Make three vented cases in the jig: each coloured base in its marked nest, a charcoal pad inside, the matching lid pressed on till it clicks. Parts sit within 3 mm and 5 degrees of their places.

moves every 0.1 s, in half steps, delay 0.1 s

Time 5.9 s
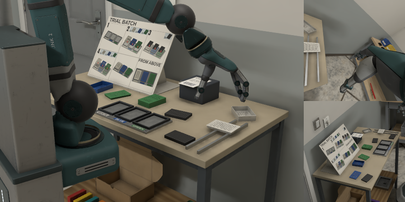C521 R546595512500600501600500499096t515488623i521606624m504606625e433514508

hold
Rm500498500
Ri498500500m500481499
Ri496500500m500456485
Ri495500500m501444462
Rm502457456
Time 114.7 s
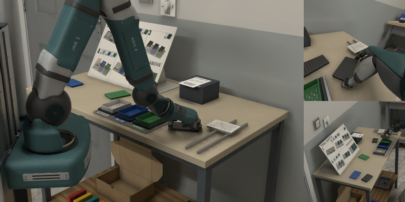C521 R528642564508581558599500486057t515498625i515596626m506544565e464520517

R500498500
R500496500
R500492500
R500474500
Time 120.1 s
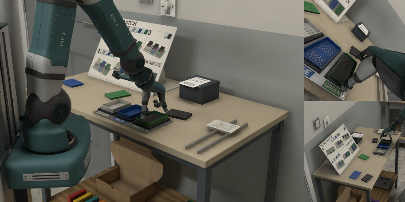C521 R502634577501600500569500573070t515489623i515604624m506543574e445514512

R500498500
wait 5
R496500505
R491500508500498503500
R489500511
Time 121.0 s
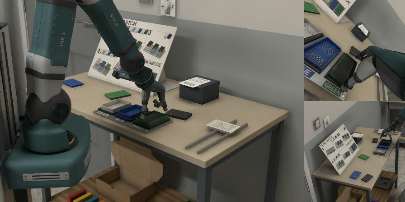C521 R502634577500600500569500573070t515489623i515604624m506543574e445514512

R489500511
R494500508502500501500
hold
hold
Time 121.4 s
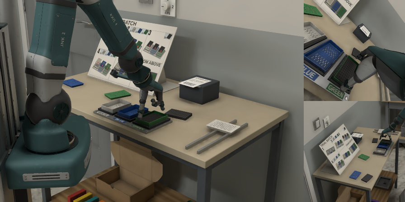C521 R500634579499600501568500573070t515489623i515604624m506543574e445514513

Rt500504501i500492501
Rt500511501i500485501
Rt500514501i500486501
Rt500512500i500489500
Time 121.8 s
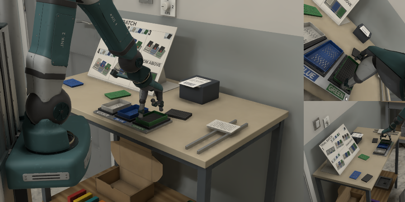C521 R500634579499600501568500573057t515496625i515592625m506543574e445514513

Rt500510500i500489500
Rt500510500i500496500
Rt500509500i500496500
Rt500503500i500497500
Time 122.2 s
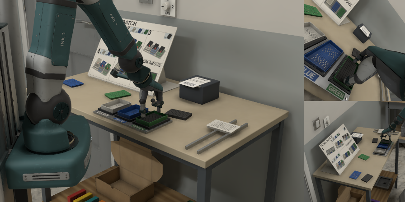C521 R500634579499600501568500573039t515509625i515582626m506543574e445514513

Rt500502500
Ri501497500
Rt500509499i501490499m500500498
Rt500501500i500497500m500501500
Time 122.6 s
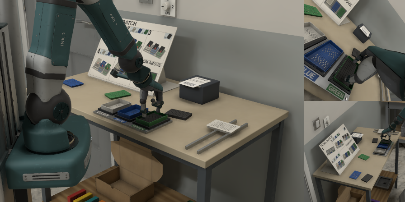C521 R500634579499600501568500573034t515513625i515579626m506543574e445514513

Rt500501500i500502500m500500501
Rt500497500
Rt500499500
hold
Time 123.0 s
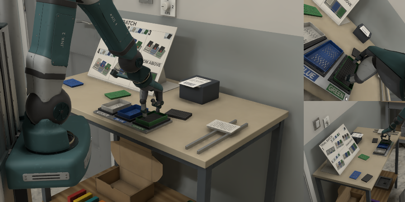C521 R500634579499600501568500573032t515514624i515579625m506543575e445514513

hold
R500508500
R500516500
R500514500
R501508498
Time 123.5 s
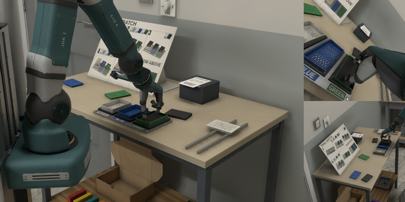C521 R500636580499600501568500573032t515514624i515579625m506543575e447515514

R502504497
R504502495
R504502495500502500500
hold
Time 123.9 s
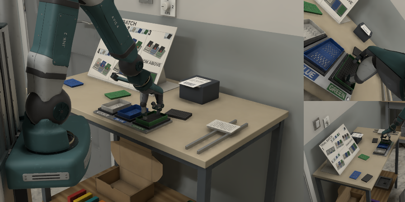C521 R500637579499600501568500573032t515514624i515579625m506543575e447515515

R501502498
R501500498i499501500
R501494498
R501486498
